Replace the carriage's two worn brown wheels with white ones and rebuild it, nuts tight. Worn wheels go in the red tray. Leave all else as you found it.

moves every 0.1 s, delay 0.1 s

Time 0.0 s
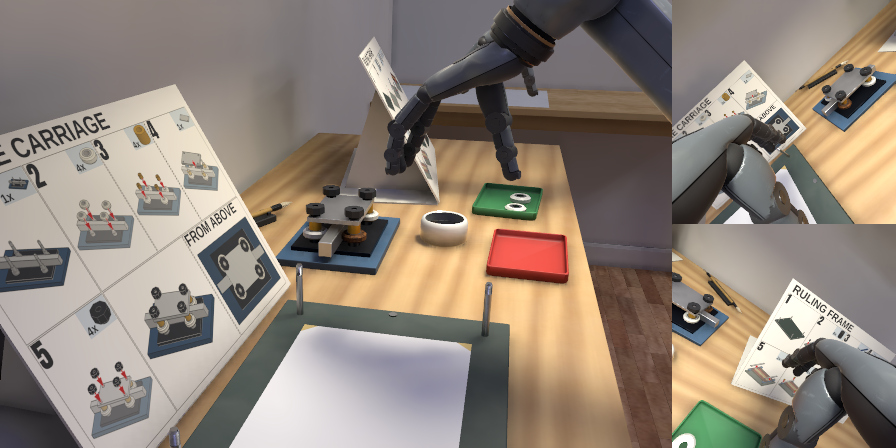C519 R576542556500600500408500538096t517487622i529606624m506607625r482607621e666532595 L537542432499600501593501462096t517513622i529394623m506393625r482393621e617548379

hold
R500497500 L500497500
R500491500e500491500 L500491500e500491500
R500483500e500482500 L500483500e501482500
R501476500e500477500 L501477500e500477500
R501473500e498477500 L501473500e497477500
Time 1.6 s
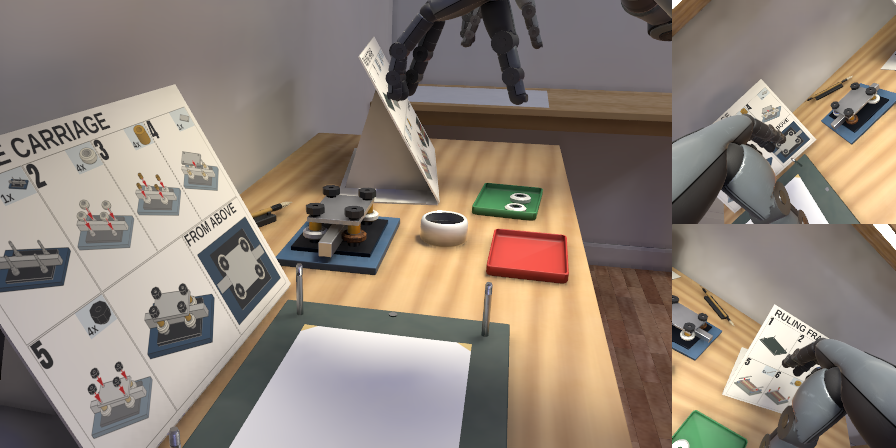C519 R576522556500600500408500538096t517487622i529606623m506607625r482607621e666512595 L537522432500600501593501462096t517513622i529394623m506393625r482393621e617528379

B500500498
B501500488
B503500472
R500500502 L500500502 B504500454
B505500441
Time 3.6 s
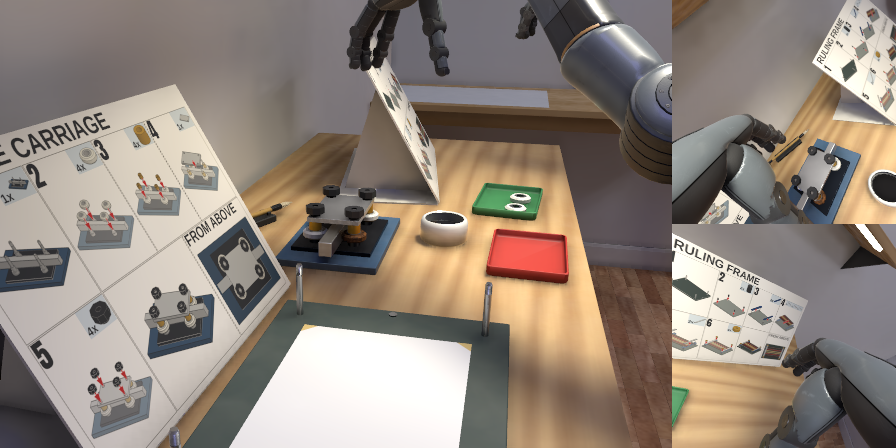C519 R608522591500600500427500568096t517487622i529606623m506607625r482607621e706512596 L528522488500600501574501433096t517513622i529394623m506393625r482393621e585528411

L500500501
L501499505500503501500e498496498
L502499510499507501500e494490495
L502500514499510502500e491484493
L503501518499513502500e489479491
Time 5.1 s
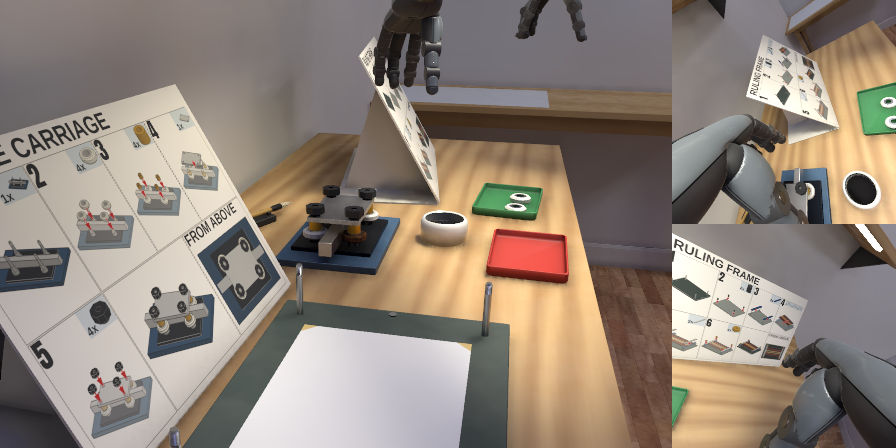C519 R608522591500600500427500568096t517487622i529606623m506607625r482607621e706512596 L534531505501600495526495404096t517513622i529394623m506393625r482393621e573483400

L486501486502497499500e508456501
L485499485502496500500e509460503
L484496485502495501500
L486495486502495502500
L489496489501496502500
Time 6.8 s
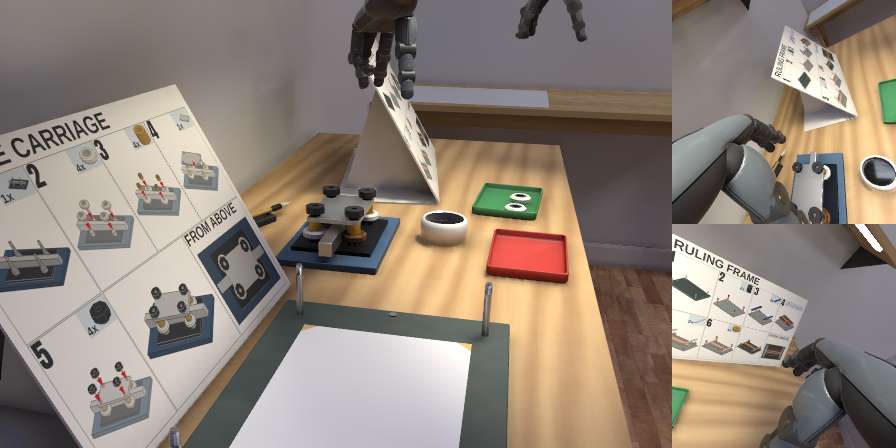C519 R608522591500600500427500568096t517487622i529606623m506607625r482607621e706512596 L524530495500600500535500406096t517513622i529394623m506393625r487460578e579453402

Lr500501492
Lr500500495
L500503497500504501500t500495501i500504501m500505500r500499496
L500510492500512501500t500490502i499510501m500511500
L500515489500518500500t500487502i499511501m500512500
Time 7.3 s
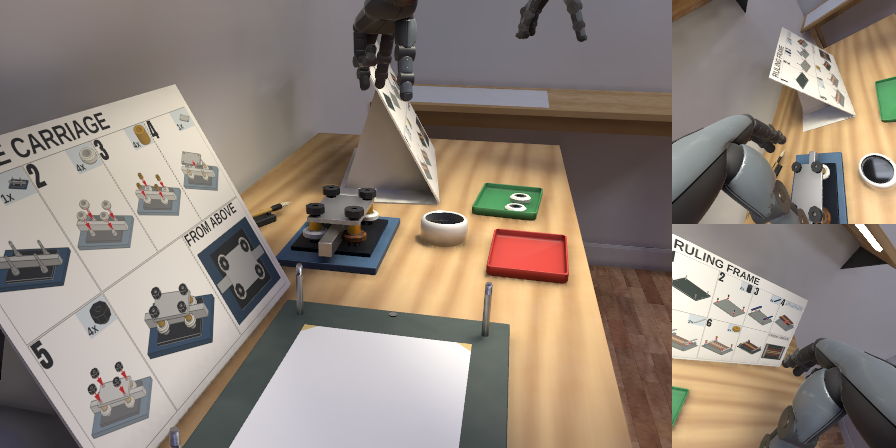C519 R608522591500600500427500568096t517487622i529606623m506607625r482607621e706512596 L524531494499600500530500405096t517511622i529397624m506396625r487460567e579453402

L500517488500520499500t500488501i499512500m500512500
L499518488500520500500i499511500m500512500
L499518489499521500500i499511500m500512500
L499518490499521500500t500497498i499512500m500512500
L497519492500520500500t500492499i500505500m500505500
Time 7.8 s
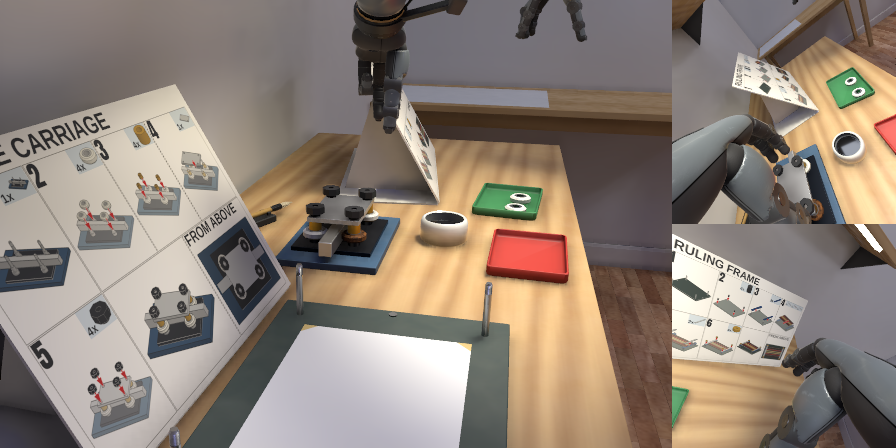C519 R608522591500600500427500568096t517487622i529606623m506607625r482607621e706512596 L523542487500600500488500401062t517496624i527418625m506417625r487460567e574468401

L495519494500520500500t500489500i500505500m500505500
L493519496499521500500t500497500
L490517500499520500500t501482499i499512499m500512498r500500498
L488515505499520500500t500497500i500501500m500501500r500501500
L487514508499520500500t500496500i500501500m500501500r500500501
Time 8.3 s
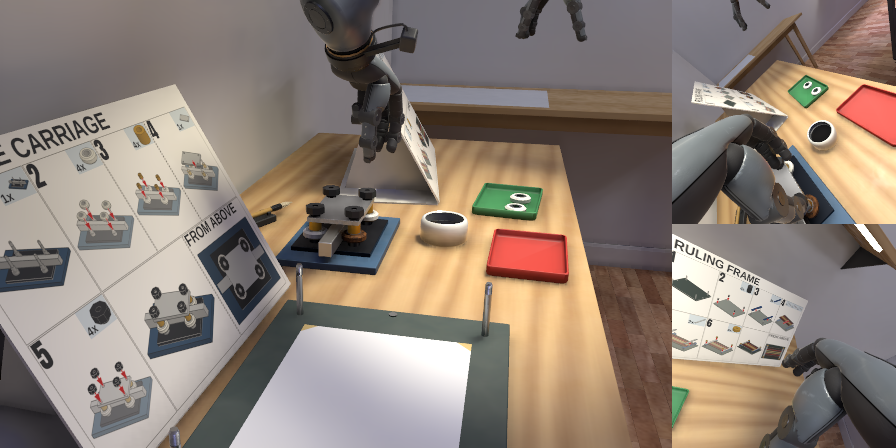C519 R608522591500600500427500568096t517487622i529606623m506607625r482607621e706512596 L519550486500600501455500411038t517482624i526427625m506427624r487460566e569485405

L487514509500520500500t499504500i500495500m500495501r500500501
L488514508500520500500e485518534
L490516507499520500500
L493517505499520500500
L496519503500520501500
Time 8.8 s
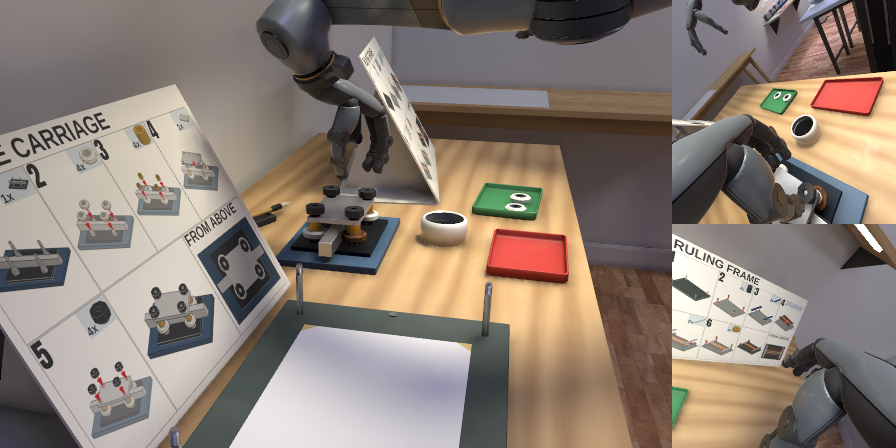C519 R608522591500600500427500568096t517487622i529606623m506607625r482607621e706512596 L513560490501600501422501438045t517484623i526423624m506423625r487460567e560499426

L498515502500516501500
L499507501
hold
L500500499
L501500499500500500500
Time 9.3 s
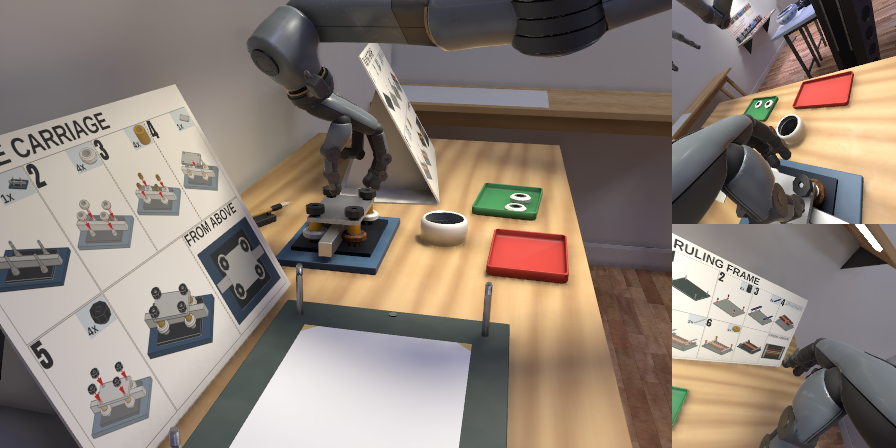C519 R608522591500600500427500568096t517487622i529606623m506607625r482607621e706512596 L512564491500600501414500450045t517484623i526423624m506423625r487460567e559502432

L500500500
hold
hold
hold
Le502509501
L501500501e505517503
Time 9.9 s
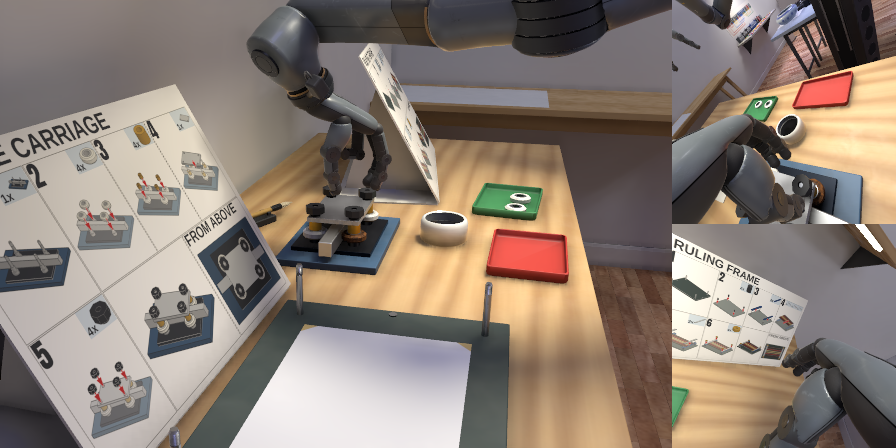C519 R608522591500600500427500568096t517487622i529606623m506607625r482607621e706512596 L512564491500600501414500450045t517484623i526423624m506423625r487460567e560503432

Le506519505
Le505517506
Le505515505
hold
hold
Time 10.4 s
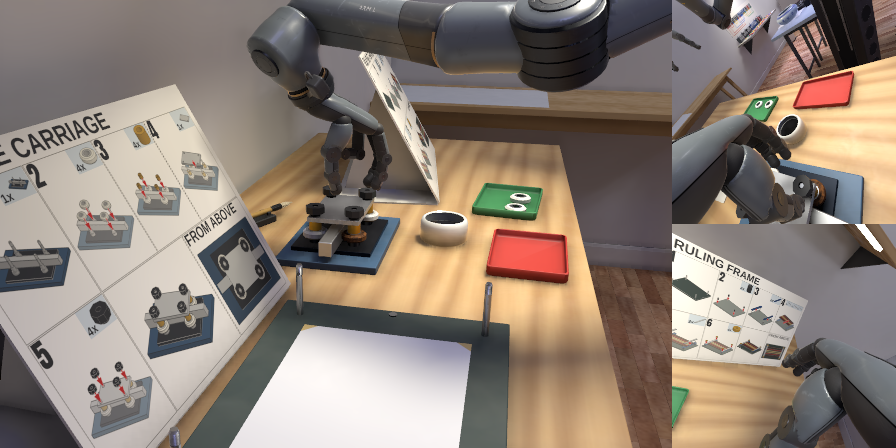C519 R608522591500600500427500568096t517487622i529606623m506607625r482607621e706512596 L512564491500600501414500449045t517484623i526423624m506423625r487460567e562511434

hold
L500511500500495500500t500495500i500504500m500505500
L500522500500490500500i500505500
L500523500500490500500t500499500i500501500m500501500
L500517500500492500500t501489498i500505499m500505498r500500499
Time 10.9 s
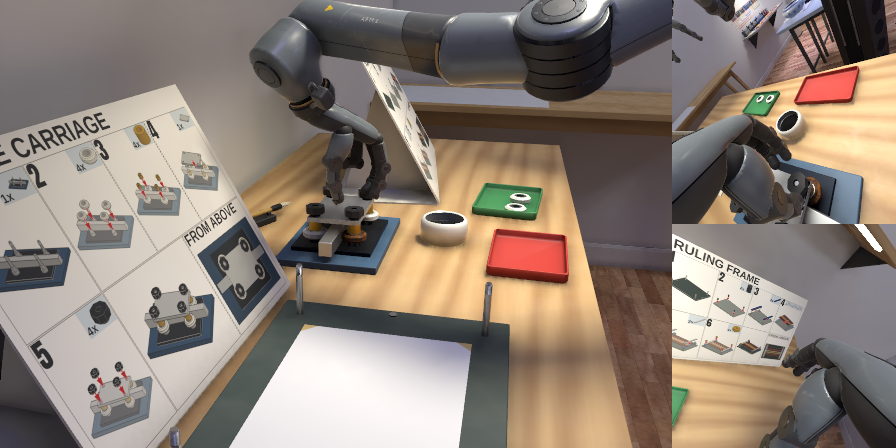C519 R608522591500600500427500568096t517487622i529606623m506607625r482607621e706512596 L512569491500600501418500443038t517481623i526426624m506426625r487460567e563513434

L500510500500495501500t500499500i500501500m500501500r500499500
Lt501492499i500504500m500505499r500500499
L501499500500500500500t501484496i499509499m500509498r500500497
Lt500503501i500499501m500499501r500501500
Lt500505501i500500501m500500501r500500501
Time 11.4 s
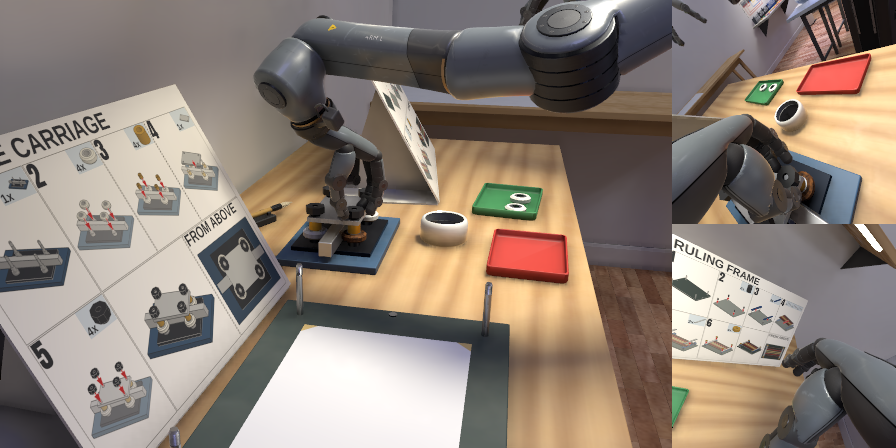C519 R608522591500600500427500568096t517487622i529606623m506607625r482607621e706512596 L512574491500600500423500437022t517472622i525433624m506434623r487460565e565515433

Li500503500m500497501
hold
L500500500i499506500
Li500504500
Lt500492499i500502500m500503500
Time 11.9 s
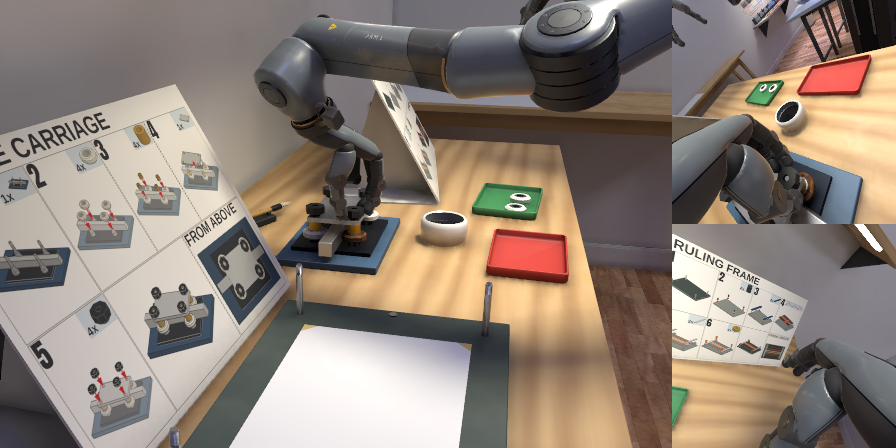C519 R608522591500600500427500568096t517487622i529606623m506607625r482607621e706512596 L512573491500600501422500437028t517478624i525436624m506430624r487460566e565515433

Lt502477494i499508497m500510497r500500498
Lt503465487i499515494m500515494r500500497
Lt503473491i499513495m500510496
Lt502476492i499515495m500509497r500500497
Lr500500497
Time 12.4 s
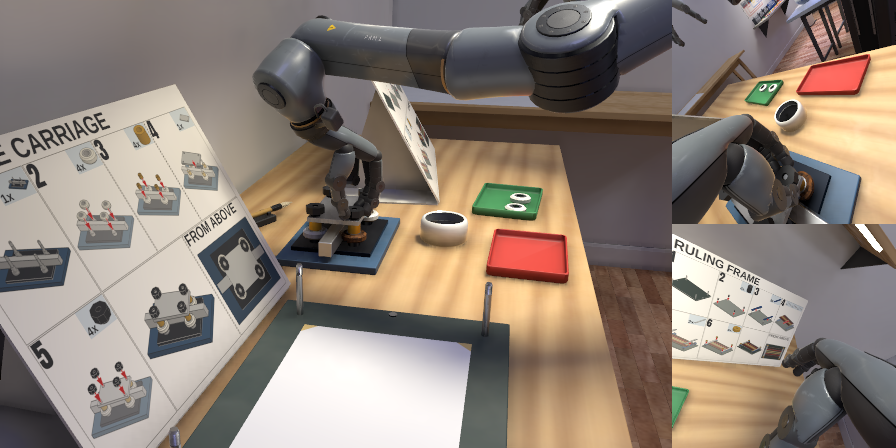C519 R608522591500600500427500568096t517487622i529606623m506607625r482607621e706512596 L512574491500600501423500437019t517472623i525437624m506436623r487460564e565515433

hold
Lt503474491m500510496r500500497
Lt504468487i499517493m500512495
L500500500t504465485i498519493m500514494r500499497
L500500499500495500500
L501500499500476500500r500499498
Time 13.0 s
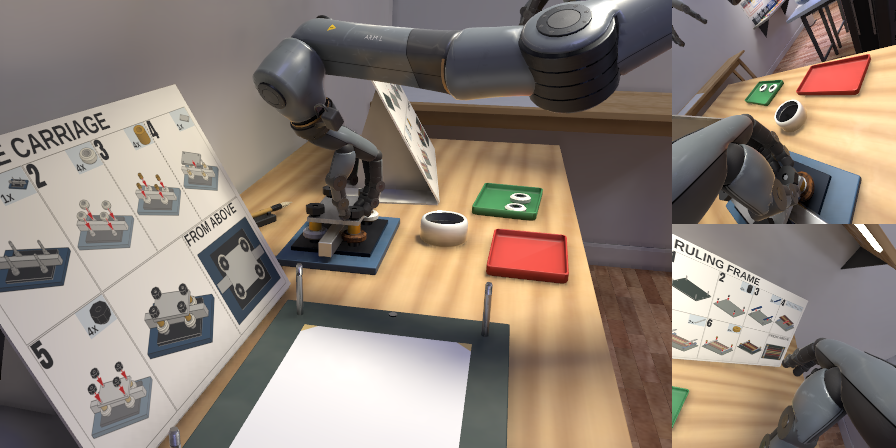C519 R608522591500600500427500568096t517487622i529606623m506607625r482607621e706512596 L512574491500600501423500436018t517472623i525437624m506436623r487459558e565515432

L501500500500457501500t504472489i499516494m500511495r500499498
L501501500500448501500t504472490m500511496
L501501500500446501500t505469488i499517494m500512495r500499499
L501501500500447500500t506465485i498519493m500514494
L501501500501451500500
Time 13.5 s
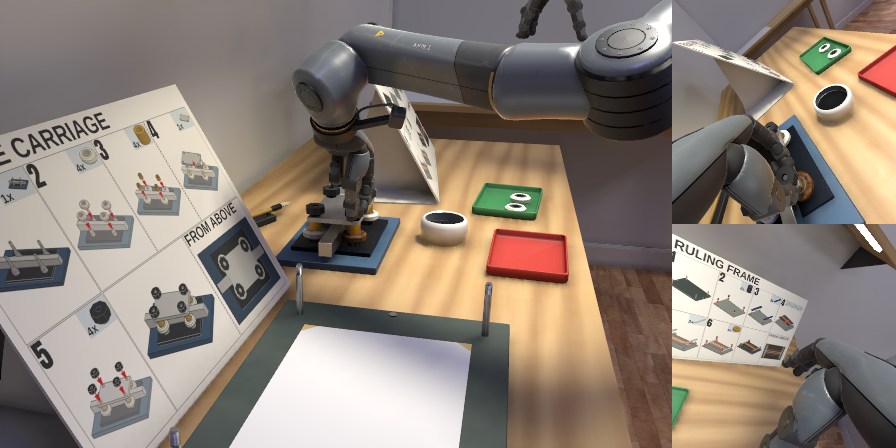C519 R608522591500600500427500568096t517487622i529606623m506607625r482607621e706512596 L512573491499600499497499400018t515472623i525437624m506436623r486458556e578519409

R499500500 L501501500501468501500
Lm500515493
L501501500500498500500
hold
R501500500 Lt506474491i499514495m500511496
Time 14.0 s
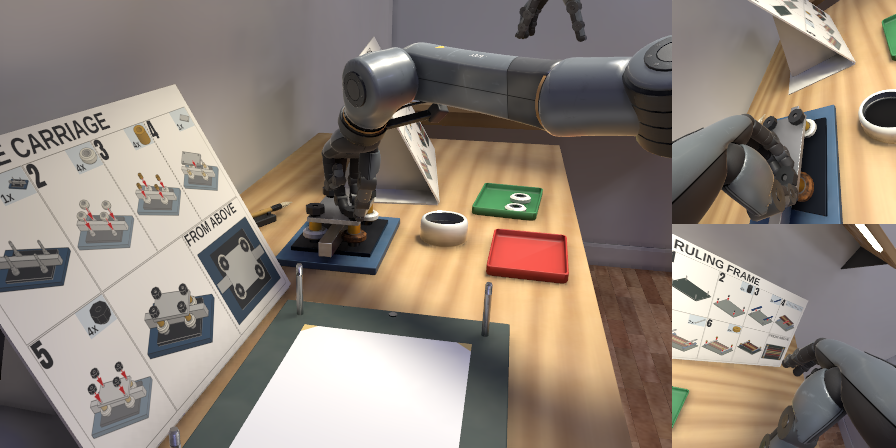C519 R607522591500600500427500568096t517487622i529606623m506607625r482607621e705512596 L512573491500600500535500406018t515471623i525438624m506436623r486457556e582520405

L500499500t502490498i500505499m500504499
L499497500t500501500i500499500m500499500
Lt500501500i500499500
Lt500501500i500499500m500498500
Lt500501500i500498500m500498500
L500499499500501500500t500504500i501495500m500495500r500500501
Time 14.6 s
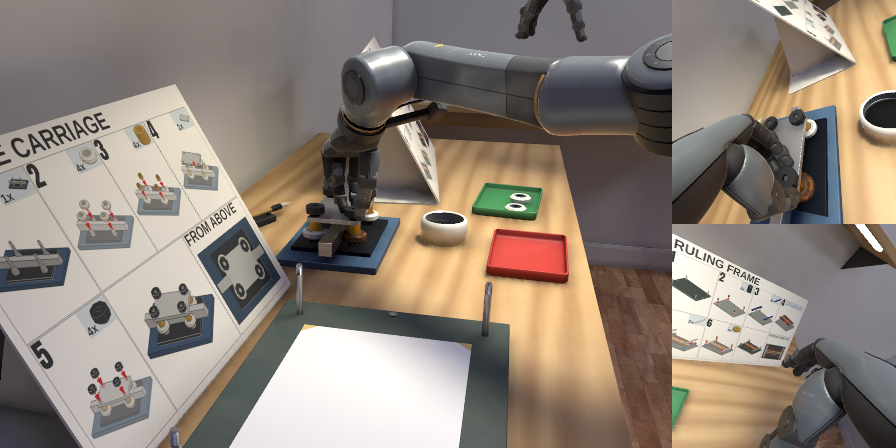C519 R608522591500600500427500568096t517487622i529606623m506607625r482607621e705512596 L512573491500600500535500406024t515475623i525435625m506433624r486457556e582520405

L499500499499516500500t501504499i501493499r500501505
L499500499499532500500t501502500i500496500m500498501r500501506
L500499495501527500500t501500500r500501505
L500499490r500501505
L490499487t501500501r500501505
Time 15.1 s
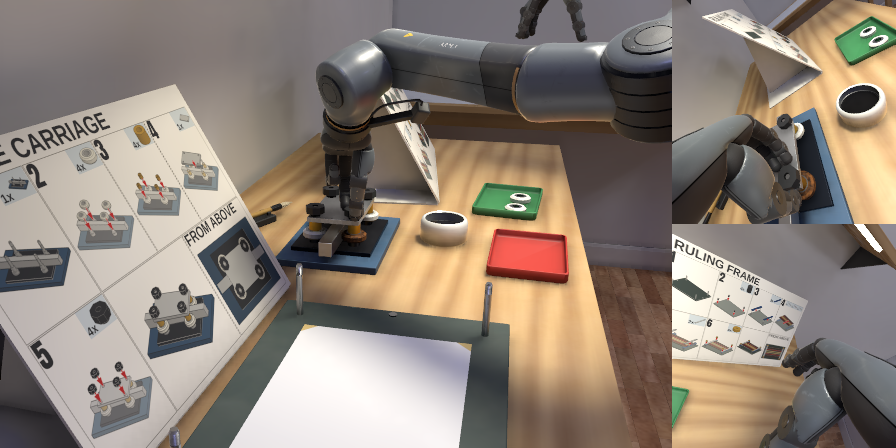C519 R607522591500600500427500568096t517487622i529606623m506607625r482607621e706512596 L511573489499600500502500400032t516478623i526429625m506429625r487459562e578517408

L478499489
L482500510
L496502531i499510499
L511501524
L521499505i500501500
